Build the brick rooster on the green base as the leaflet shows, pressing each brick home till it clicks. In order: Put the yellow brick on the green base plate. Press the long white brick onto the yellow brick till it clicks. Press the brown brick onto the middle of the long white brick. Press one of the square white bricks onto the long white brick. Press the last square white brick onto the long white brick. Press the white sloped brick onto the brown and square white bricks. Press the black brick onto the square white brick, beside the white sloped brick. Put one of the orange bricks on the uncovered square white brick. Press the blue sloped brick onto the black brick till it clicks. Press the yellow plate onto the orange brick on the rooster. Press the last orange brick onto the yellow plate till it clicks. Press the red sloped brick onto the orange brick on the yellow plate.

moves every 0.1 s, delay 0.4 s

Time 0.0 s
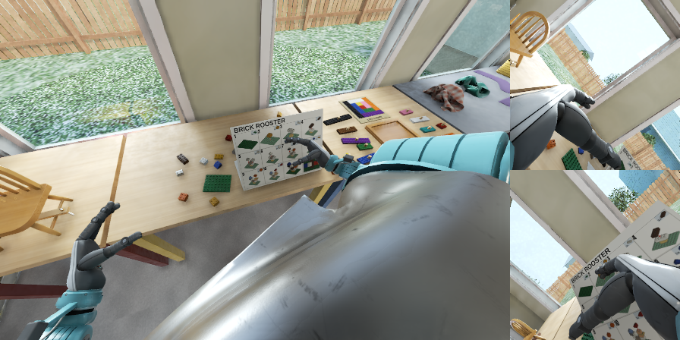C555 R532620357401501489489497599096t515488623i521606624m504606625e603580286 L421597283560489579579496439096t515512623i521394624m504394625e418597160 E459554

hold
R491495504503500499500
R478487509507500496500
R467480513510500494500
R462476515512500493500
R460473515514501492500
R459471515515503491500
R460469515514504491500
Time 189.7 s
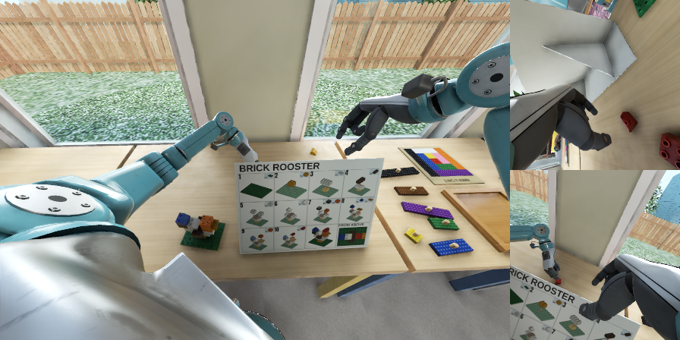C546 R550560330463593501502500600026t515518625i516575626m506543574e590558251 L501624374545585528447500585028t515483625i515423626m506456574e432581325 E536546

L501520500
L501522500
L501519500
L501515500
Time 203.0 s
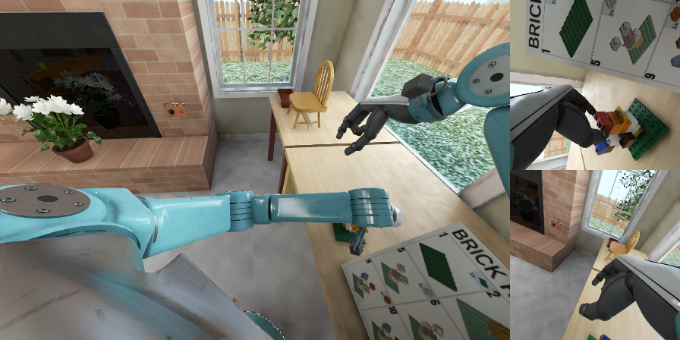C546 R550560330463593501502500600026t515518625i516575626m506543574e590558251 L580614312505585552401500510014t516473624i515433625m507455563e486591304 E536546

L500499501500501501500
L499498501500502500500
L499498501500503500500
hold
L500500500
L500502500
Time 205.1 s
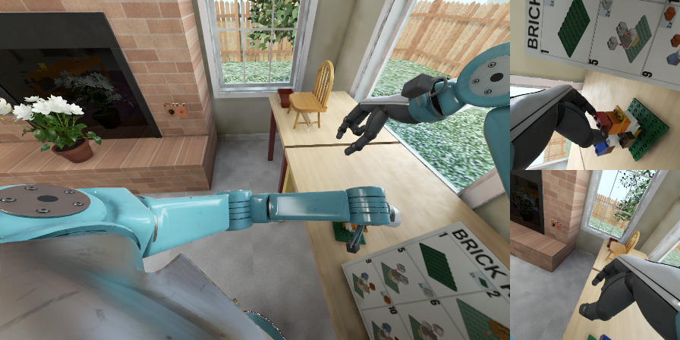C546 R550560330463593501502500600026t515518625i516575626m506543574e590558251 L579614312507585552401500513014t515473624i516433625m507455563e485592305 E536546

L499507501
hold
hold
hold
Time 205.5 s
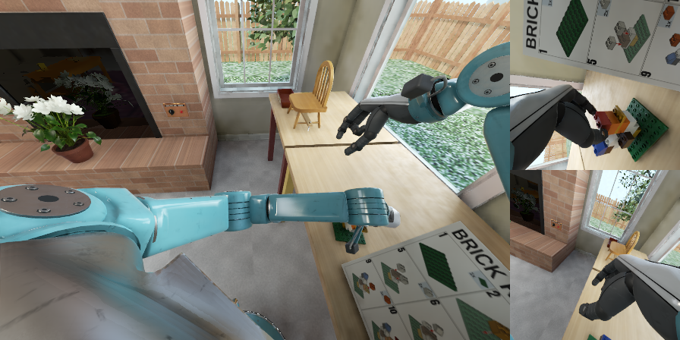C546 R550560330463593501502500600026t515518625i516575626m506543574e590558251 L579615312507585552401501513014t515473624i516433625m507455563e484592305 E536546

L499508501t503473491i503527490
Lt504473490
L499508502
hold
L499508502
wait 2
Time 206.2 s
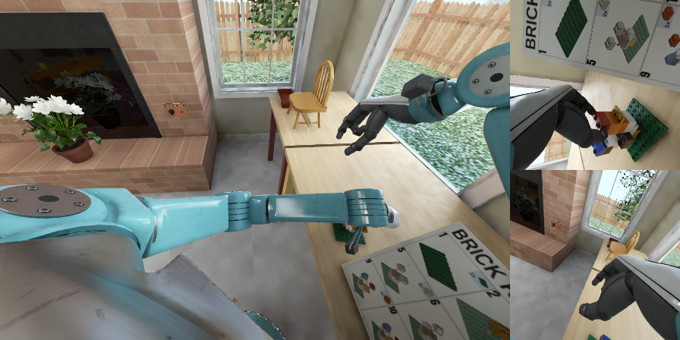C546 R550560330463593501502500600026t515518625i516575626m506543574e590558251 L579615312508585552401501513014t515473624i515433625m507455563e484592305 E536546

L500504501t502486496i502514496
L500500501t500500501i500501500
L500499501t500501500i500499500
L499498500t500501500i500498500
L499494500t500501499i500498500
L500491500t500502500i500498500
L501489500t500506500i500494500m500501504
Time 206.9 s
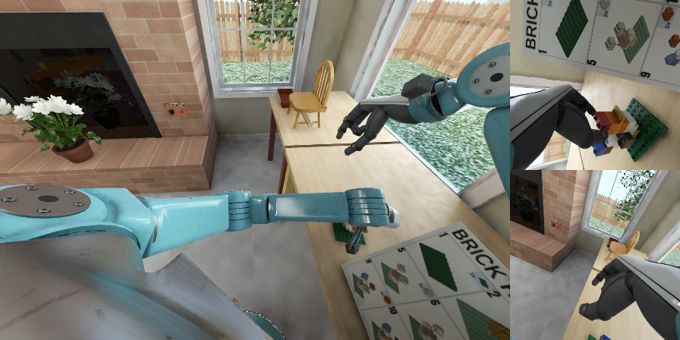C546 R550560330463593501502500600026t515518625i516575626m506543574e590558251 L579615312507585552401500513017t515475624i514431625m507455563e484592304 E536546

L500489500i500495500m500502507
L500493500m500502508
Lm500500506
Li501500500m500499505
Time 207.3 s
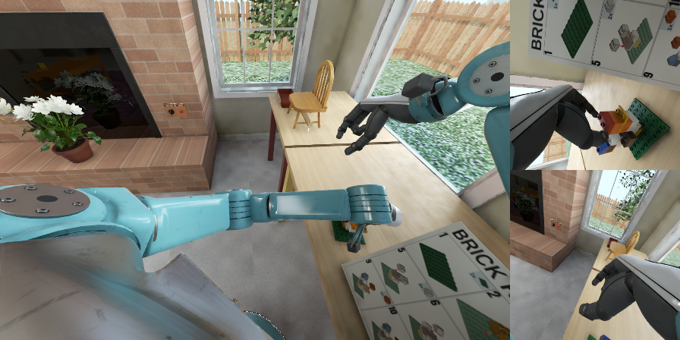C546 R550560330463593501502500600026t515518625i516575626m506543574e590558251 L579611312507585552401500513020t514477624i514428625m507455564e485591305 E536546

hold
L500499500t501503501i501498500
L497493499t501508501i500492500
L493485497t501513500i500487500
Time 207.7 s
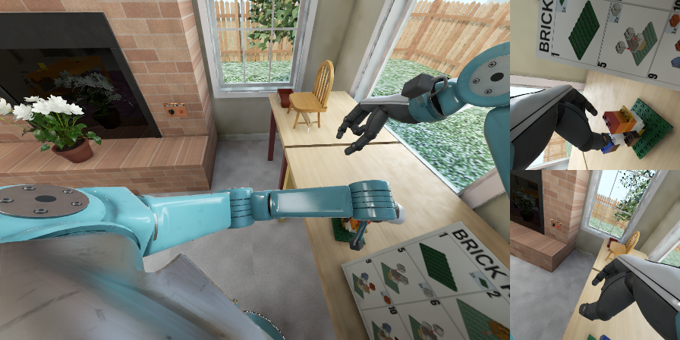C546 R550560330463593501502500600026t515518625i516575626m506543574e590558251 L579610312507585552401500513025t514481624i515425625m507457573e486590305 E536546

L485478495t500512500
L478474492i500493500
L472472490
L470471489e492493514
